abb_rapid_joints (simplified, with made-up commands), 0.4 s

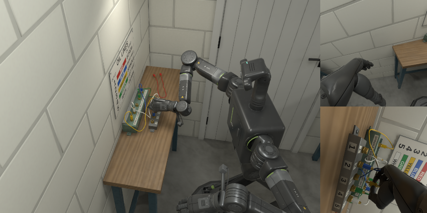R joints 99 54 -122 131 9 -107 45, 449 -349 94, 25 -90 -36, 97 25 5, 2, tips 17 35 106, 18 58 107, 6 45 62, -10 44 55, -22 42 51. L joints 99 99 -65 115 107 -77 26, 347 402 256, 0 -34 -94, -100 0 0, 96, tips 15 12 123, 21 -106 124, 4 -106 125, -13 -107 122, -28 -104 102. Torso joints 283. Base. Camera 522 955 1296, -6 -73 -69, -100 8 0
T_ROB_R: MoveAbsJ [99.1,53.6,-121.9,131.5,8.9,-106.7,45.1], v10, fine, tool0;
T_ROB_R: g_MoveTo 2.0;
T_ROB_R: Set_thumb [17.3,34.8,106.1];
T_ROB_R: Set_index [18.4,58.2,107.3];
T_ROB_R: Set_middle [6.3,45.4,62.1];
T_ROB_R: Set_ring [-10.1,43.5,55.1];
T_ROB_R: Set_little [-22.2,41.9,50.6];
T_ROB_L: MoveAbsJ [99.0,99.5,-64.8,115.1,107.4,-77.4,26.1], v10, fine, tool0;
T_ROB_L: g_MoveTo 96.0;
T_ROB_L: Set_thumb [15.1,12.0,123.1];
T_ROB_L: Set_index [21.1,-105.7,124.2];
T_ROB_L: Set_middle [4.0,-106.2,125.3];
T_ROB_L: Set_ring [-12.5,-106.9,121.5];
T_ROB_L: Set_little [-28.1,-104.4,102.2];
Set_torso [282.7];
Set_base [0.0,0.0,0.0];

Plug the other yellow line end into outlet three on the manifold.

T_ROB_R: MoveAbsJ [97.6,53.3,-122.3,130.6,7.8,-106.4,46.1], v30, fine, tool0;
T_ROB_R: g_MoveTo 0.0;
T_ROB_R: Set_thumb [19.3,49.4,98.1];
T_ROB_R: Set_index [21.4,45.2,100.3];
T_ROB_R: Set_middle [6.3,45.5,62.1];
T_ROB_R: Set_ring [-10.3,43.0,55.5];
T_ROB_R: Set_little [-21.5,41.4,50.7];
Set_base [0.0,-0.1,0.0];
